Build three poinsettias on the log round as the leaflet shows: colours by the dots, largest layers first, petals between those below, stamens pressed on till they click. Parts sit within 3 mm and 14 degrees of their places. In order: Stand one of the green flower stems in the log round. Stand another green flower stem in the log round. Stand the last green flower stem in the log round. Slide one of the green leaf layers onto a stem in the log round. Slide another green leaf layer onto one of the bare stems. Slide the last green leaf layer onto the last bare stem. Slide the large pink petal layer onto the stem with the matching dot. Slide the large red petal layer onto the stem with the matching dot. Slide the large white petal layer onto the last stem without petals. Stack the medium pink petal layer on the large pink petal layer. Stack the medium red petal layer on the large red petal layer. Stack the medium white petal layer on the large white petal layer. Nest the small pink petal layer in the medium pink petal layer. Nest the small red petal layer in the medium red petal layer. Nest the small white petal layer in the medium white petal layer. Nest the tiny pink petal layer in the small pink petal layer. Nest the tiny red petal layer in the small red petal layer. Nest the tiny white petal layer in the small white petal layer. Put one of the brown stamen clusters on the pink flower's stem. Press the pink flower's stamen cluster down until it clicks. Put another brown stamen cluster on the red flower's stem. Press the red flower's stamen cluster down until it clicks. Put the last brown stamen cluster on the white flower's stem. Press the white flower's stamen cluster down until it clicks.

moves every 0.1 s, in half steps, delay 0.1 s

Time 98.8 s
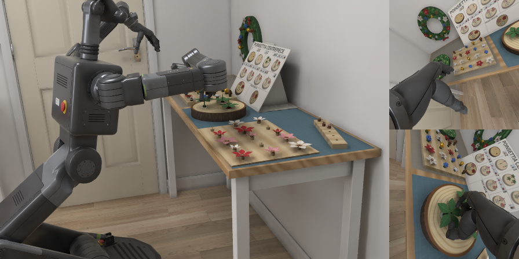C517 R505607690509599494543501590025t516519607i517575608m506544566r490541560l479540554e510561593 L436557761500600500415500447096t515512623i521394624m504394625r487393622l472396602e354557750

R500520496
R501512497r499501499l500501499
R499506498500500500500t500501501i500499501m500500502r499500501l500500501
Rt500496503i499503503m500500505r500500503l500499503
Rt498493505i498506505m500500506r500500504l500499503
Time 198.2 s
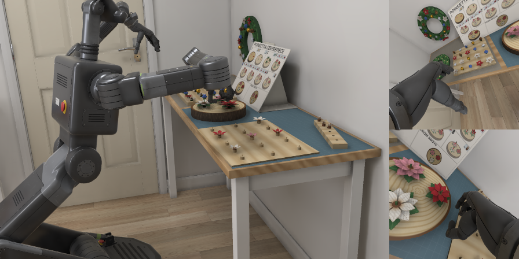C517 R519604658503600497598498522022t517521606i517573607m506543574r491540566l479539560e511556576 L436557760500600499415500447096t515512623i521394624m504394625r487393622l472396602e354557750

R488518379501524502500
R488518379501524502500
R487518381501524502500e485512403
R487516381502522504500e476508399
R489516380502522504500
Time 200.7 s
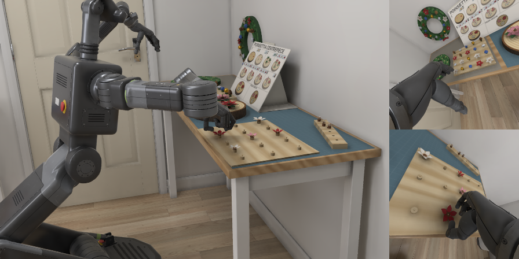C517 R514616606500600500599500489022t517521606i517573607m506543574r491540566l479539560e498565530 L436557760500600500415500447096t515512623i521394624m504394625r487393622l472396602e354557750

R499508498
hold
R497500499
Rt500503500i500497500
Rt501508500i501492500
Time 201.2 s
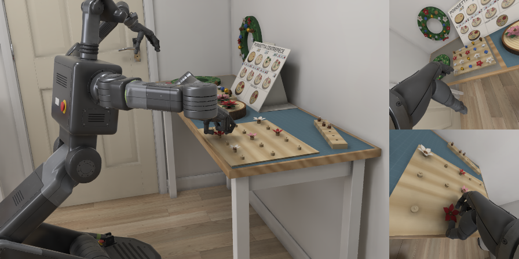C517 R514618606500600500599500489022t517521606i517573607m506543574r491540566l479539560e498566530 L436557760500600500415500447096t515512623i521394624m504394625r487393622l472396602e354557750

Rt500503500i500499500
Rt500502499i500498499m500500498r499500498l500500498
Rt499497500i500499500m499500500r499500500l500500499
Rt500500499i501496499m500500498r500500498l500500498
Ri501496500m500500497r500500497l500500498
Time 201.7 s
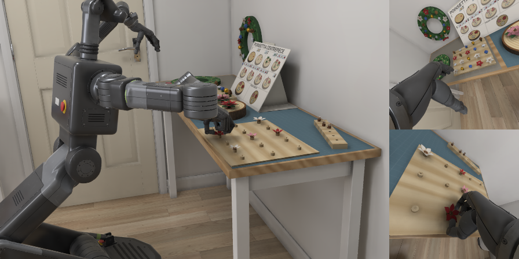C517 R514618606500600500599500489016t517524606i517567607m506543573r490540565l479539559e498566530 L436557760500600500415500447096t515512623i521394624m504394625r487393622l472396602e354557750

hold
R499498498t500502500i500497499m500500497r500500497l500500498
R499494498i500496499m500500497l501501498
R499488498t500502500m500500497r500501498l501501498
R500478500r500501498l500501498
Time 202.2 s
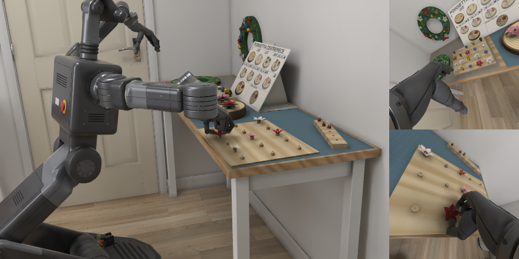C517 R514617606500600500599500489015t517525607i517567608m506544568r490540561l479540555e498566530 L436557760500600500415500447096t515512623i521394624m504394625r487393622l472396602e354557750

R499474498
R499470498
R499472498e500484500
R499480498
hold
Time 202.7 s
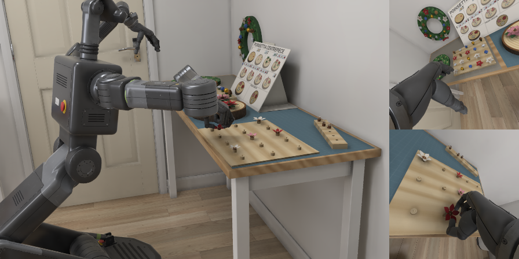C517 R514612606500600500599500489014t517526607i517566608m506544567r490541559l478540554e498564530 L436557760500600500415500447096t515512623i521394624m504394625r487393622l472396602e354557750

hold
hold
R500496509500498500500
R505494522500496500500
R510488547500490500500
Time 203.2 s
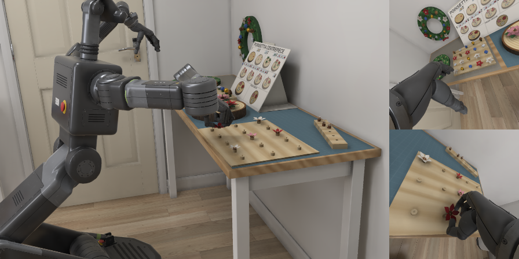C517 R514611608500600500600500490014t517526607i517566608m506544567r490541559l478540554e499563532 L436556760500600500415500447096t515512623i521394624m504394625r487393622l472396602e354557750

R515484565498486501500
R518480586498480501500
R522478598497474499500
R522476607499470498500e530482584
R523476608499468498500e525480582
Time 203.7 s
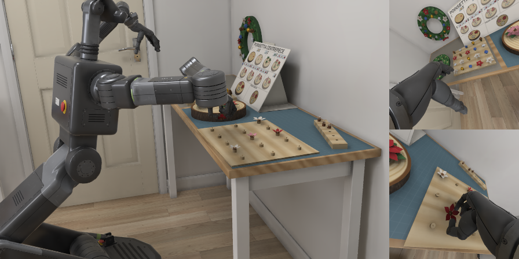C517 R519607629500600498600500508014t517526607i517566608m506544567r490541559l478540554e507560549 L436557760500600500415500447096t515512623i521394624m504394625r487393622l472396602e354557750

R522476607499470498500
R524476606499468498500
R524476606500468500500
R524476606500468500500
R524476606499470498500
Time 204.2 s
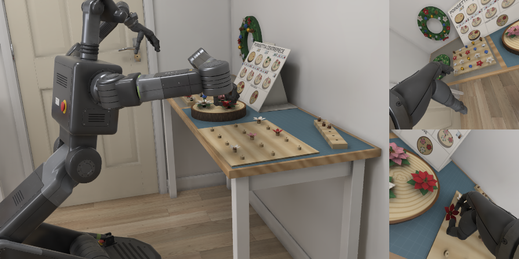C517 R525602655500600496594501533014t517526607i517566608m506544567r490541559l478540554e511557569 L436557761500600500415500447096t515512623i521394624m504394625r487393622l472396602e354557750

R523476604499472498500e500486582
R523478595499476498500
R519480581500480500500
R513486557502486499500
R508490535502492499500
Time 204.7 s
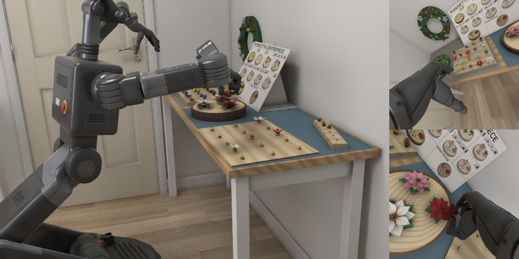C517 R530598675501600494587502550014t517526607i517566608m506544567r490541559l478540554e510555584 L436557761500600500415500447096t515512623i521394624m504394625r487393622l472396602e354557750

R505494513
hold
hold
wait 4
R497506499497500499500
R495514503495500496500
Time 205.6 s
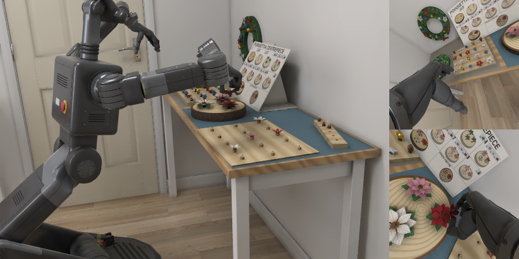C517 R531597678502600495586501551014t517526607i517566608m506544567r490541559l478540554e510555588 L436557760500600500415500447096t515512623i521394624m504394625r487393622l472396602e354557750

R494520506494500497500
R496520505494500497500
R498518501
R499516498
R498512496
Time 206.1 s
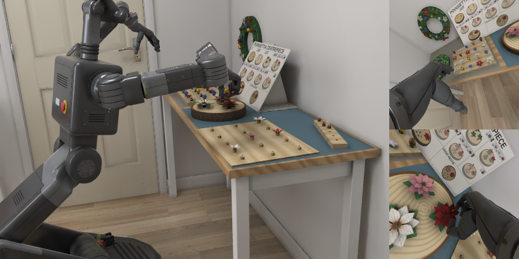C517 R530602680504599490586502551014t517526607i517566608m506544567r490541559l478540554e510557591 L436557761500600500415500447096t515512623i521394624m504394625r487393622l472396602e354557750

R498510496
hold
hold
hold
R499506498
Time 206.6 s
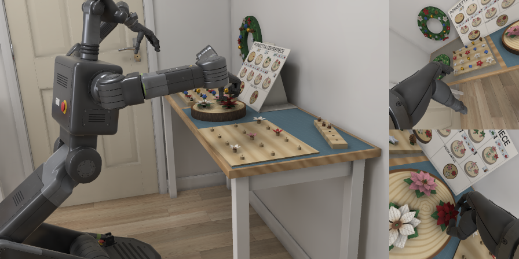C517 R530604679504599490586502551014t517526607i517566608m506544567r490541559l478540554e510557591 L436557760500600500415500447096t515512623i521394624m504394625r487393622l472396602e354557750

R499512498
R499516498
R499512498m500501499r500501499
Rt499500500i500499499m500500501r500500501l501500501
Rt500497501i500504500m500500505r500499504l500500503
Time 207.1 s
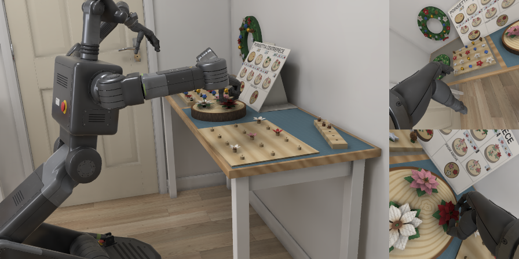C517 R530607680504599490586502551014t517526607i517566608m506544567r490541559l478540554e510559591 L436557761500600500415500447096t515512623i521394624m504394625r487393622l472396602e354557750

Rt499495502i499507500m500499507
Rt500496500i499507500m500500506l500500503
R501498497r500500502
Rr500500502
Rr500500502l500499501
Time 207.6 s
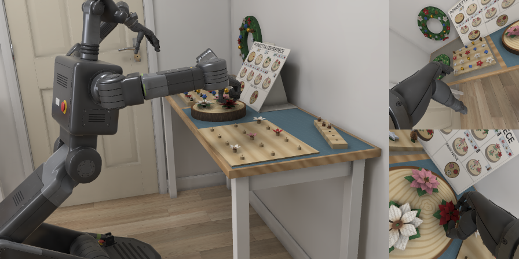C517 R530607680504599491586502551022t517521607i516573608m506543574r490540564l478540558e510559591 L436557761500600500415500447096t515512623i521394624m504394625r487393622l472396602e354557750

Rr500500502
hold
Rl501500501
Rl501500501
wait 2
R498492496e498490501
R500484496
R502470495
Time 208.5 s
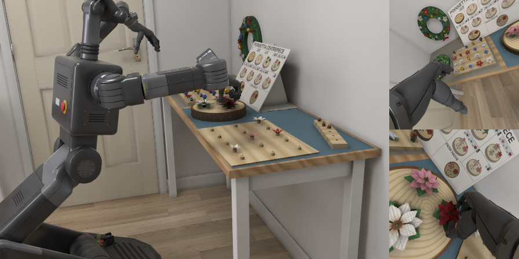C517 R530607680504599490586502551022t517521607i516573608m506544574r490540566l479539559e510559591 L436557761500600500415500447096t515512623i521394624m504394625r487393622l472396602e354557750

R508466486
R528474464503494501500
R550490438504488503500
R568510417506482503500
R572522410507480505500e506524399
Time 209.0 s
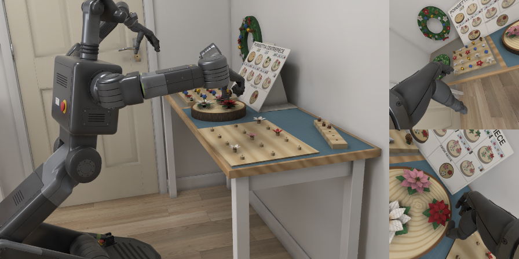C517 R536602672504600492583502556022t517521607i516573608m506544574r490540566l479539559e511558579 L436557761500600499415500447096t515512623i521394624m504394625r487393622l472396602e354557750

R571532409507480505500e501526402
R568534412507478505500e495528407
R563534420506480503500e493530424
R559526429506484503500e491524441
R542518447505490502500e492516461
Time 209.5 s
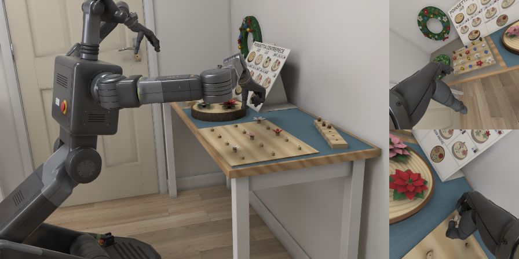C517 R553609652501600498572501569022t517521607i516573608m506544574r490540566l479539559e510564559 L436557760500600500415500447096t515512623i521394624m504394625r487393622l472396602e354557750

R528512464
R511506483502498499500
hold
hold
hold
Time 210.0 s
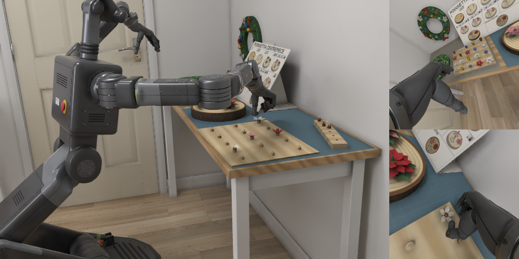C517 R558612646500600500570500571022t517521607i516573608m506544574r490540566l479539559e509566556 L436557760500600500415500447096t515512623i521394624m504394625r487393622l472396602e354557750

hold
hold
hold
R498498501
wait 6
R499506498
R499514498
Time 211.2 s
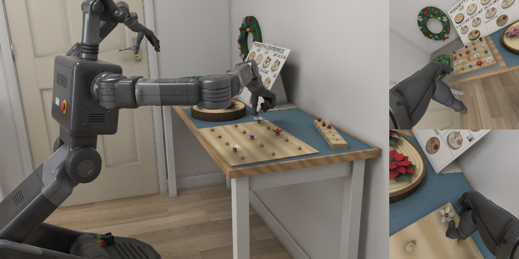C517 R558612646500600500570500571022t517521607i516573608m506544574r490540566l479539559e509566556 L436557760500600500415500447096t515512623i521394624m504394625r487393622l472396602e354557750

R499522498
R499524498
R498522496
R498516496
R499508498
